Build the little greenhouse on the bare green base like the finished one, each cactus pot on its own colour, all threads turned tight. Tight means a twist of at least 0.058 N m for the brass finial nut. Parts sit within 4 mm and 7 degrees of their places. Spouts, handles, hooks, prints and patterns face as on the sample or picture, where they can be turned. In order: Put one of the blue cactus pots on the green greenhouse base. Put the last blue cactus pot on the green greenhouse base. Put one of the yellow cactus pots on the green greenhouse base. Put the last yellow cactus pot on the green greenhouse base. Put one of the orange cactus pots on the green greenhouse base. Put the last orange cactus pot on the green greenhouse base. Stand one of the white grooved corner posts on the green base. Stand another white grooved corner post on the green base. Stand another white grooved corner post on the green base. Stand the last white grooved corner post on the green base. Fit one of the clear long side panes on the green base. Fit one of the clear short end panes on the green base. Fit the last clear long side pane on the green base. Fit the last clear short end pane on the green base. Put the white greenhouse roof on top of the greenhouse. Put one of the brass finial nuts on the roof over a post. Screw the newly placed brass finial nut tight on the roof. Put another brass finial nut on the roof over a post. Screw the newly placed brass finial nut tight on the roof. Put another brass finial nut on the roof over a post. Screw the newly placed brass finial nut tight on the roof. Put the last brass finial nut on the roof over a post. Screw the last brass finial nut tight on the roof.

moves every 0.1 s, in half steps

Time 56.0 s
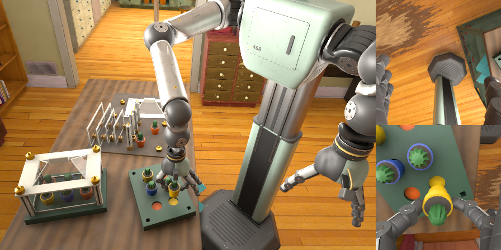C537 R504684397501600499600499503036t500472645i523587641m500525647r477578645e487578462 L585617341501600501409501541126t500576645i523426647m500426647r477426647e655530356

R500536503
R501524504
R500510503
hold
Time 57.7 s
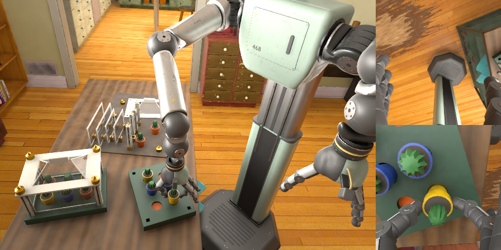C537 R504693398501600499600499503036t500472645i523587641m500525647r477578645e489583461 L584617341501600501409501541126t500576645i523426647m500426647r477426647e655530356

R500514503
R500512503500500500500
hold
hold
hold
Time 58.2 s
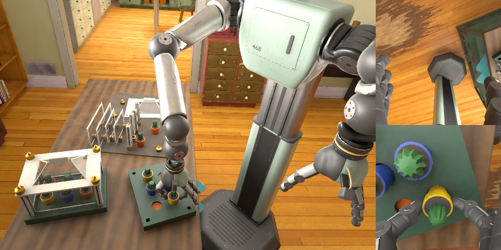C537 R504695397501600499600499503035t500472645i523587641m500525646r477578645e490585460 L585617341501600501409501541126t500576645i523426647m500426647r477426647e655530356

Rt500507498m500488497
R501502504500502500500t500503499m500496499
Rt500499500m500501500
R501500504500498500500
Rt500499500m500501500
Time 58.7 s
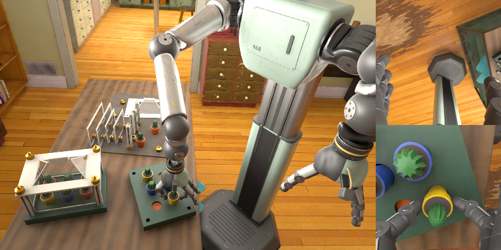C537 R504695397501600499600499503039t500470645i523587641m500526647r477578645e490585460 L584617341501600501409501541126t500576645i523426647m500426647r477426647e655530356

Rt500499500m500501500
Rt500497500m500503500
Rt500493500i500505497m500508500r500508496
Rt500493500i500508494r500514492
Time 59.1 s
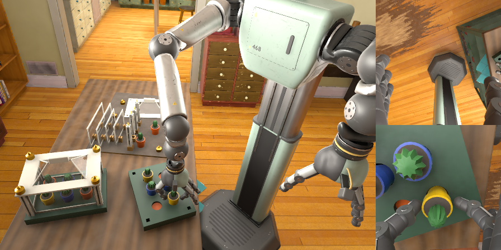C537 R504695398501600499600499504047t500466645i523589640m500531647r477582644e490585460 L584617341501600501409501541126t500576645i523426647m500426647r477426647e655530356

Rt500495500i500508494r500517489
R500496503t500498500i500508494r500513491
R500482503i500508493r500511492
R501464504i500506495
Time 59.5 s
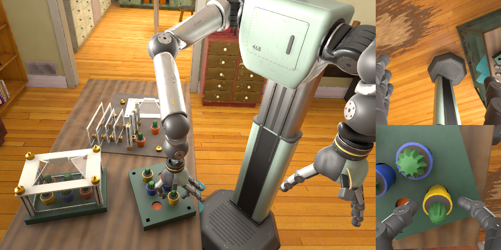C537 R504693398501600499600499504054t500463645i523599632m500534647r477598633e490584460 L584617341501600501409501541126t500576645i523426647m500426647r477426647e655530356

R497446512i500503497r500505496
R494436528500502500500i500504496r500503497
R486450560500504500500e455462546
R478474589500504500500i500503498
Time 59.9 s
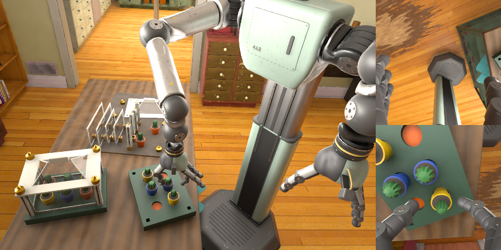C537 R502682406500600499600500502054t500463645i523599632m500534647r477602629e482576467 L585617341501600501409501541126t500576645i523426647m500426647r477426647e655531356

R474488602500504500500
R472492603500506500500i500504496
R474494602i500502498
R477494600502504499500
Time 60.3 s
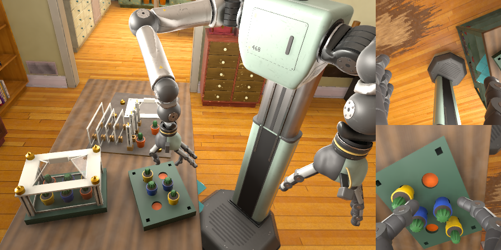C537 R497681425500600498600500499054t500463645i523602629m500534647r477602629e471574486 L584617341501600501409501541126t500576645i523426647m500426647r477426647e655531356

R475496601502506499500e470486585
R475498601
R475498601500504500500
R472498603500506500500
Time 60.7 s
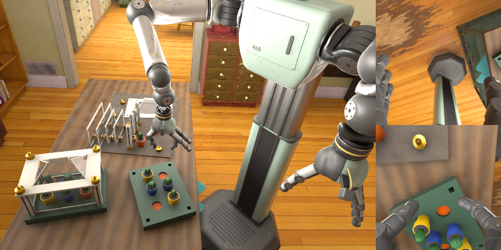C537 R490680450500600499600500495054t500463645i523603629m500534647r477602629e465572506 L584617341501600501409501541126t500576645i523426647m500426647r477426647e655531356

R474498602500506500500
R475500601500504500500
R474502602501504502500
R475502598501504502500e511492598
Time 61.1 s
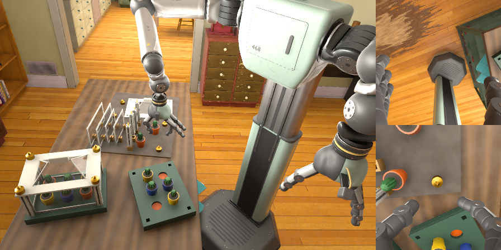C537 R484681471499600499600501491054t500463645i523603629m500534647r477602629e465571530 L584617341501600501409501541126t500576645i523426647m500426647r477426647e655531356

R475504598500506500500e520492599
R476504595500506500500
R478504586
R483506572500502500500
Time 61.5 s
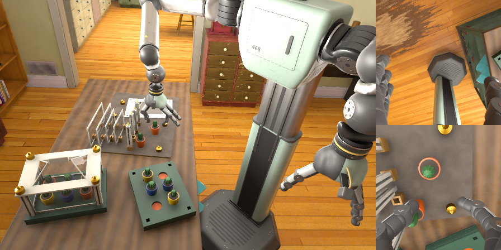C537 R479682491499600498599500488054t500463645i523603629m500534647r477602629e470570552 L584617342501600501409501541126t500576645i523426647m500426647r477426647e655531356

R487508558500504500500
R489510544
R494512525e512510521
R499512508
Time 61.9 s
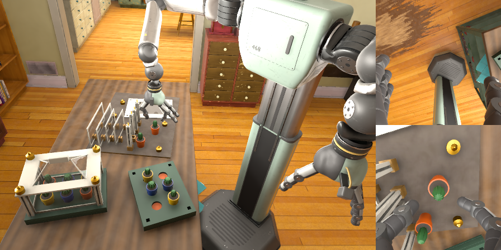C537 R477684499499600499599500486054t500463645i523603629m500534647r477602629e475571562 L584617342501600501409501541126t500576645i523426647m500426647r477426647e654531356

R501508504
hold
hold
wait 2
R503500500
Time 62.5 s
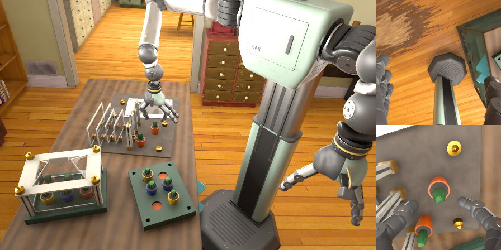C537 R476685499499600499599501486054t500463645i523603629m500534647r477602629e475572562 L584617342501600501409501541126t500576645i523426647m500426647r477426647e655531356

R503500498
hold
hold
hold
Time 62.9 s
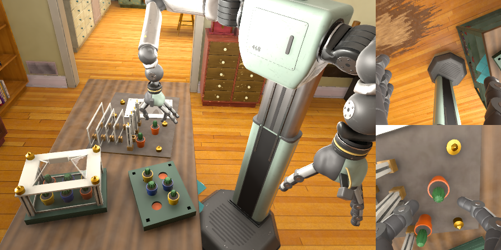C537 R477685499499600499599501486054t500463645i523603629m500534647r477602629e475572561 L584617341501600501409501541126t500576645i523426647m500426647r477426647e654531356

R504508502
R504520502500502500500
R502534503
R501542502
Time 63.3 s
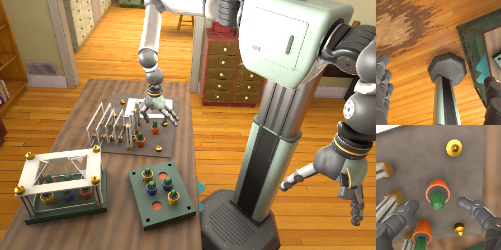C537 R477691499499600499599500486054t500463645i523603629m500534647r477602629e474573560 L584617341501600501409501541126t500576645i523426647m500426647r477426647e655531356

R501542502
R501534502t500501500m500498500
R501522502
R502514503t500505500i500497502m500492499r500499502
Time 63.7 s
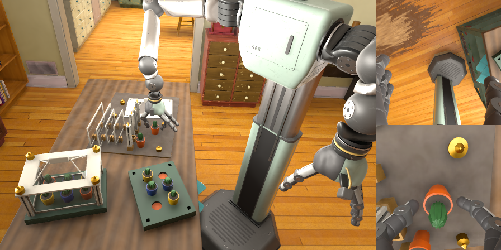C537 R477698499499600499599500486052t500464645i523602629m500533647r477602629e473577556 L584617341501600501409501541126t500576645i523426647m500426647r477426647e655531356

Rt500502500i500501500m500499500r500501500
Rt500503500i500500501m500495500r500499501
Rt500500501i500502499m500503500r500499500
Rt500503500m500497500
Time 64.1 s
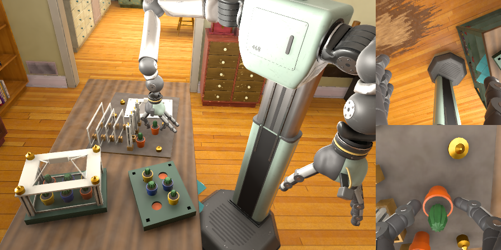C537 R477698499499600499599500486046t500466645i523603629m500529646r477600631e473577556 L584617341501600501409501541126t500576645i523426647m500426647r477426647e655531356

R503500500t500505500m500496500r500503498
Rt500505500
Rt500505500m500496500
R501498502t500505500m500496500
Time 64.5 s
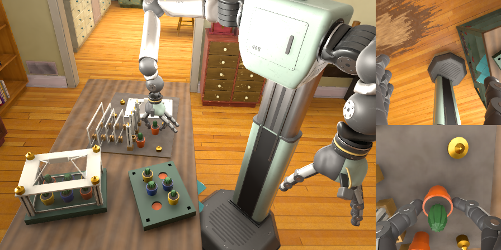C537 R477699499499600499599500486039t500470645i523603629m500526646r477602630e473577556 L584617341501600501409501541126t500576645i523426647m500426647r477426647e655531356

Rt500502499
Rt500505499i500498502m500491498r500496503
Rt500509497i500494505m500485495r500494505
Ri500493506r500494505
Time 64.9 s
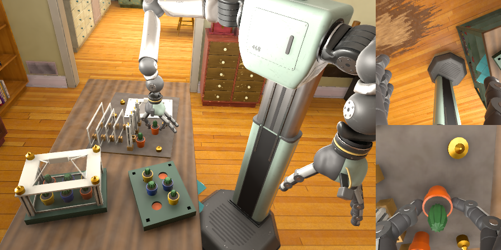C537 R477698499499600499599500486036t500471645i523599632m500525646r477598633e473577556 L584617341501600501409501541126t500576645i523426647m500426647r477426647e655531356

Rt500511497i500493505m500485495r500494505
Ri500494505m500485496r500494505
Ri500493505r500493505
Ri500493504r500493504
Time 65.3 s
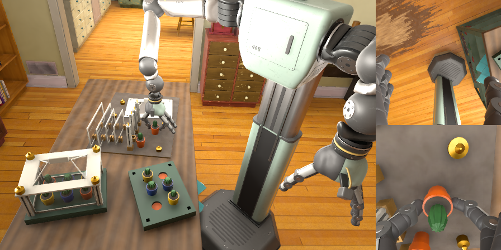C537 R477698499499600499599500486036t500472645i523591638m500525646r477591638e473577556 L584617341501600501409501541126t500576645i523426647m500426647r477426647e655531356

R501490502i500495504r500494504
R501478502t500510498i500495503r500493504
R504466486i500494503r500493504
R511460459500504500500i500497502r500496502
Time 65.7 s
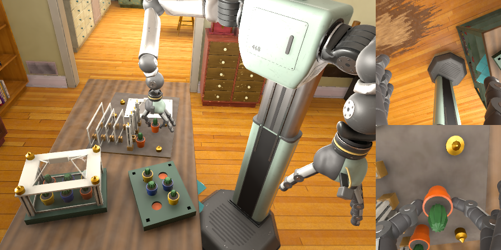C537 R477694498499600499599500485036t500472645i523585642m500525646r477584643e473576557 L584617342501600501409501541126t500576645i523426647m500426647r477426647e655531356

R515464432500506500500i500497501r500497501e474494434
R519474414503506500500
R520482406503506500500r500497501
R522486401500506500500i500497501r500497501
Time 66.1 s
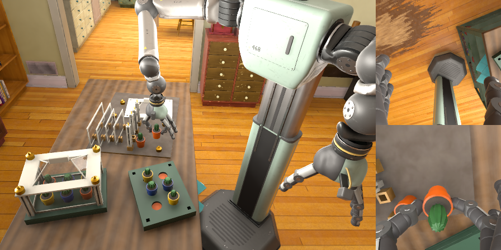C537 R481688477499600500598501480036t500472645i523582643m500525646r477580644e467575541 L584617341501600501409501541126t500576645i523426647m500426647r477426647e654531356

R523486403500506500500i500496502
R524488405500508500500
R523490406498508501500e496506398
R521492404497506500500e504506398
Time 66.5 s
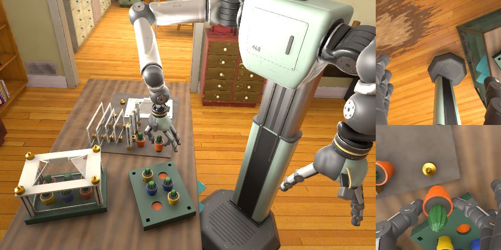C537 R486686459499600500597500475036t500472645i523578645m500525646r477578645e465577519 L584617341501600501409501541126t500576645i523426647m500426647r477426647e655531356

R520492403499506498500e509508401
R520496406500506500500e515508402
R519498414498506501500
R518500422498504501500
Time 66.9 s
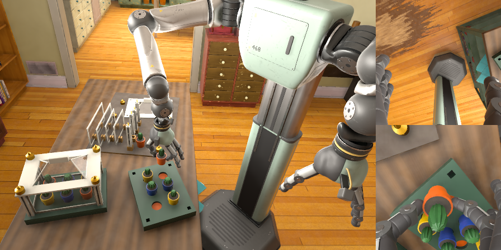C537 R490686438500600499596500471036t500472645i523578645m500525646r477578645e467578499 L584617341501600501409501541126t500576645i523426647m500426647r477426647e655531356

R514504440500504500500
R509510457
R506516475497502500500
R502518493
